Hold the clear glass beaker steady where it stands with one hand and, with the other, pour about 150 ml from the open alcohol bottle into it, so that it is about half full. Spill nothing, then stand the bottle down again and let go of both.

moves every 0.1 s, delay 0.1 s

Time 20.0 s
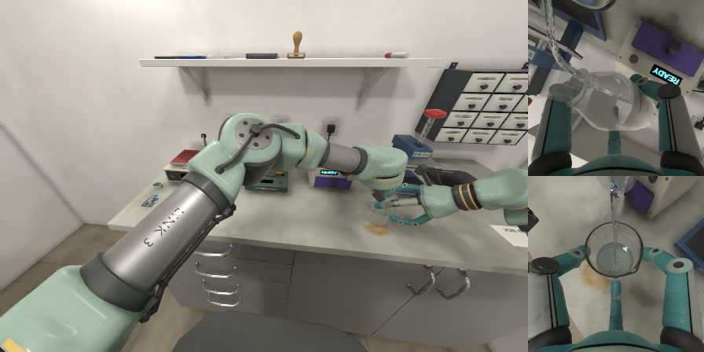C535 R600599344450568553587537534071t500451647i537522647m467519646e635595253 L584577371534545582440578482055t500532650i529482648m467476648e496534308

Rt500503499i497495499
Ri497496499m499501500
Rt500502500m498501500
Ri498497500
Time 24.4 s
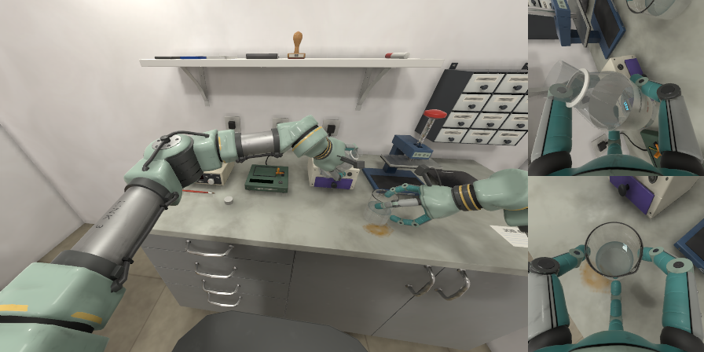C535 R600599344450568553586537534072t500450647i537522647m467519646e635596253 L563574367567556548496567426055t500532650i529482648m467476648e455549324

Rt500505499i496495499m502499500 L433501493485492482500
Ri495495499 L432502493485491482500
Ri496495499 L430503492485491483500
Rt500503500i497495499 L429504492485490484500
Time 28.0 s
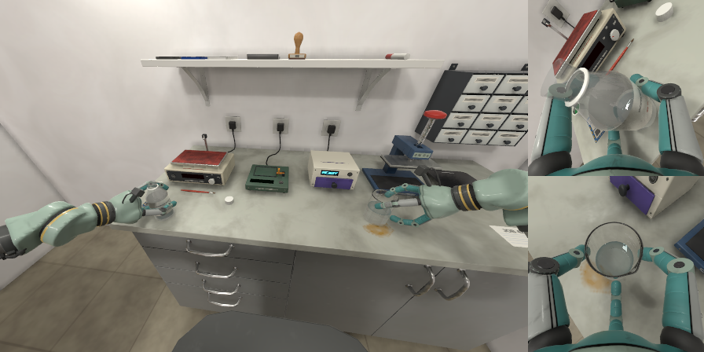C535 R600599344450568553587537534073t500450647i538523647m466520646e636596253 L421602356547540579581516443057t500533650i530481648m467475648e360560250

Rt500495500i504502500m496502500 Lt500503499i503499499m496499499
Rt500492500i509504500m489506500 Lt500509498i506498499m493498499
Rt500486500i515508500m481511500 Lt500516496i514494498m487496499
Rt500490499 L501499498t500520497i519491498m481493499
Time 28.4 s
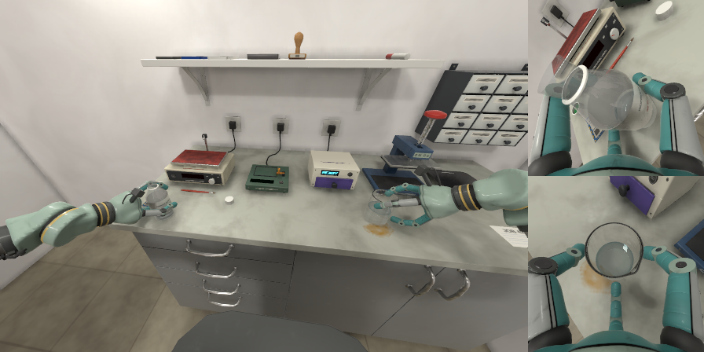C535 R601599344450568553587537534082t500445647i542525647m462522647e636596253 L421602356547540579581516443065t500538649i533479647m463473647e360560250

R500499499t500496500 Li514493499
Rt500501500 Lt500508500i507496500m492498500
Lm499501500
Lt500500501
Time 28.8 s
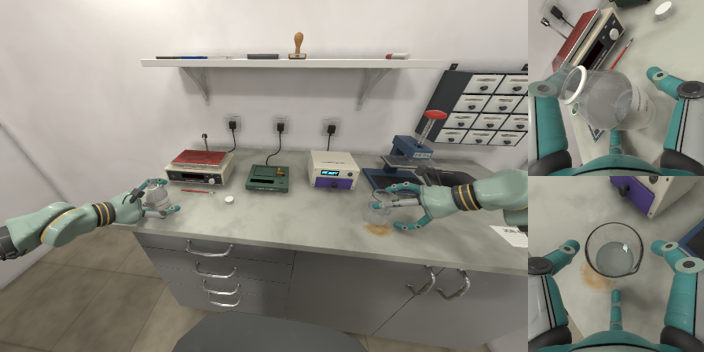C535 R600599344450568553587537534110t500437647i554532647m446531647e636596253 L421602356547540579581516443102t500558646i550471646m447468647e360560250

R501497498 L499499498t500499500i500501500m500502499
R502496497 L498498495
R505491493 L495497490m499502500
R509487489 L491494482m499500500
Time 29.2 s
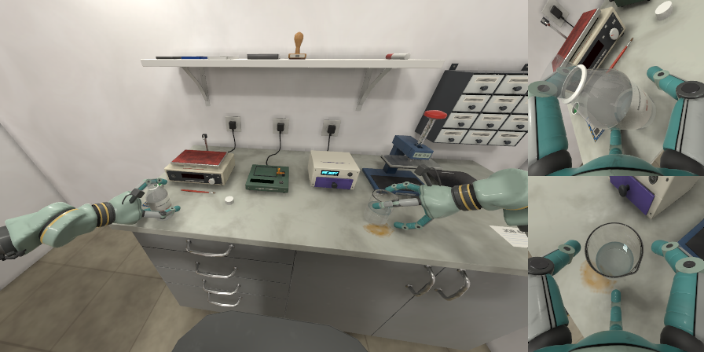C535 R601599344450568553587537534110t500437647i554532647m446532646e636596253 L421602356547540579581516443101t500557647i550471646m448469646e360560249

R513481485 L487491475m501501500
R517476481 L484487469m504502500
R518473480 L483483467
R516474482 L484482471e506449480
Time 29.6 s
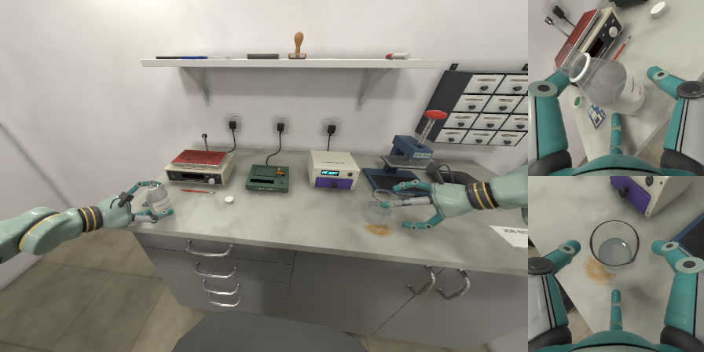C535 R604594340450568553587537534110t500437647i554532647m446532646e638592250 L417600349547540579581516443100t500557647i550472646m448471646e360554243

R514477485 L488482477e509446489
R511479488 L491482482e511450494
R511480489 L493483484e512454496
R510480488 L492483483
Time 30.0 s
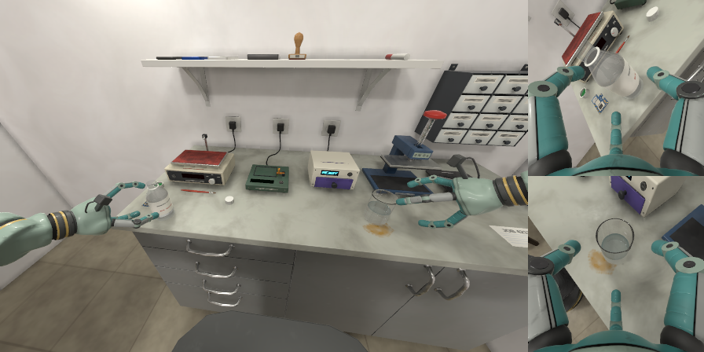C535 R609586335450568553587537534110t500437647i554532647m446532646e642586247 L412594341547540579581516444098t500557647i550472646m450472646e363534237

R512472485e505485498 L489476478
R515462482 L485465472
R516461482 L485463471
R514466484 L488467475
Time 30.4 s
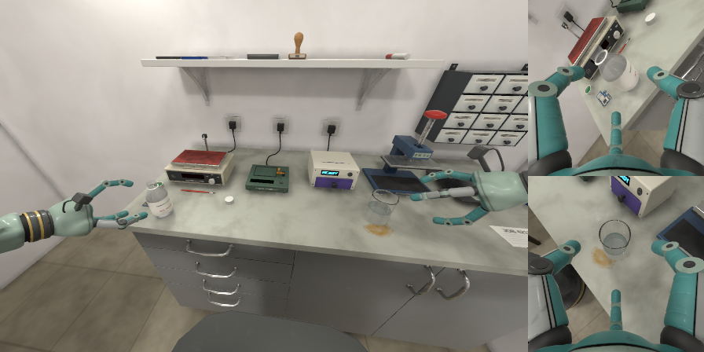C535 R612579332450568553587537534110t500437647i554532647m446532646e643582245 L409588335547540579581516444098t500557647i550472646m450472646e367522234

R509478489 L493478484
L496488492
R501494498
hold
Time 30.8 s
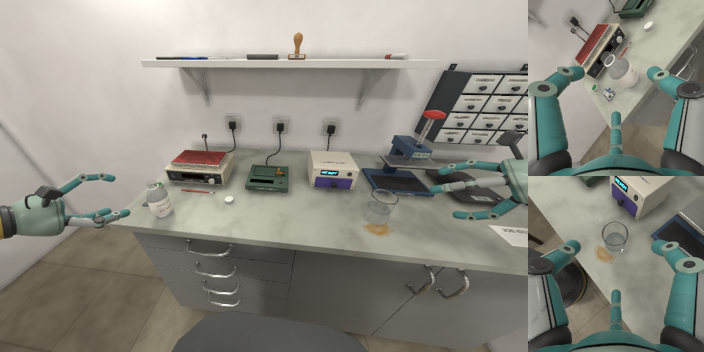C535 R616571328450568553587537534110t500437647i554532647m446532646e645577245 L406580330547540579581516444098t500557647i550472646m450472646e374510230

hold
hold
hold
hold
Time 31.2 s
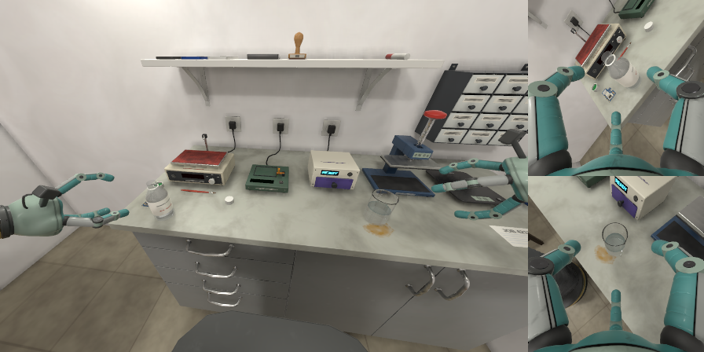C535 R616570328450568553587537534110t500437647i554532647m446532646e645577244 L406579329547540579581516443098t500557647i550472646m450472646e374510230

hold
R500499499 L501499499
hold
hold
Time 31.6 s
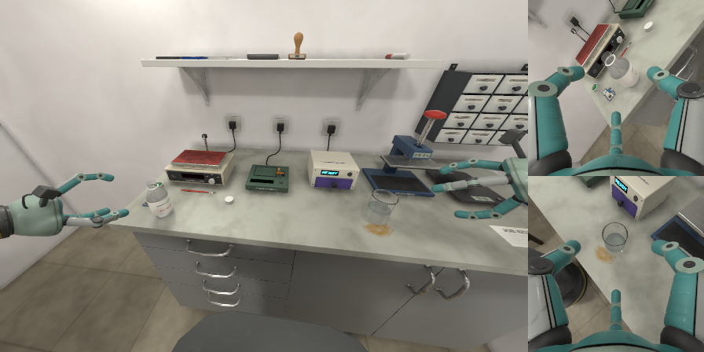C535 R616570328450568553587537534110t500437647i554532647m446532646e645577244 L406579329547540579581516443098t500557647i550472646m450472646e374510229

hold
hold
hold
R500499499
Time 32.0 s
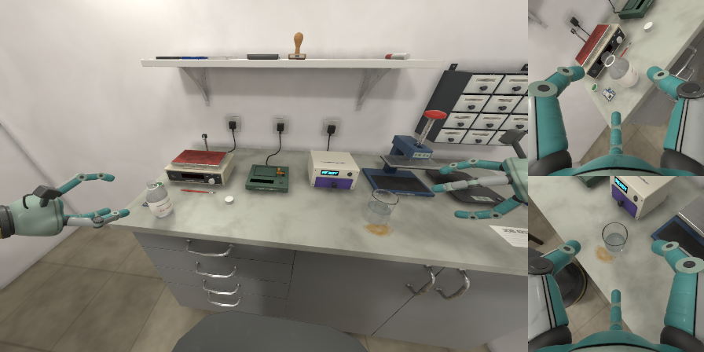C535 R616570328450568553587537534110t500437647i554532647m446532646e645577244 L406579329547540579581516443098t500557647i550472646m450472646e374510229

hold
hold
hold
hold
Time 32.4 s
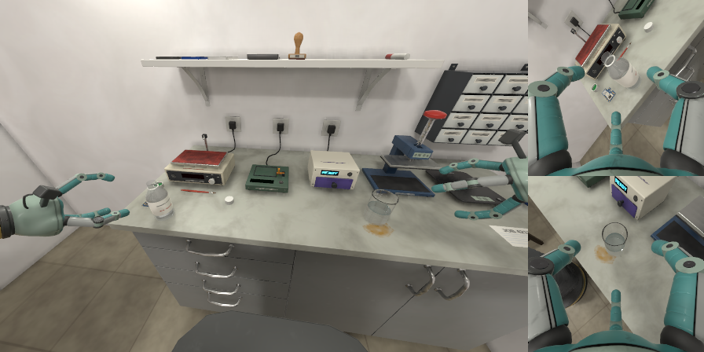C535 R616570328450568553587537534110t500437647i554532647m446532646e645577244 L406579329547540579581516443098t500557647i550472646m450472646e374510229

hold
hold
hold
hold
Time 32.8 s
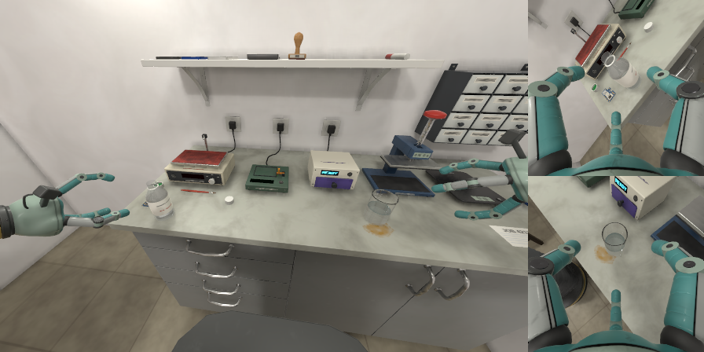C535 R616570328450568553587537534110t500437647i554532647m446532646e645577244 L406579329547540579581516443098t500557647i550472646m450472646e374510229

hold
hold
hold
hold
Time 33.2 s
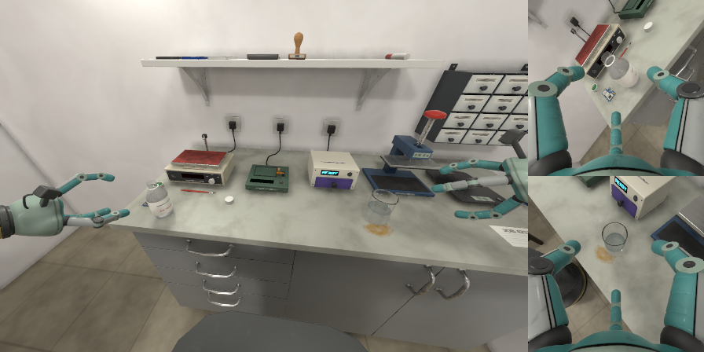C535 R616570328450568553587537534110t500437647i554532647m446532646e645577244 L406579329547540579581516443098t500557647i550472646m450472646e374510229

done
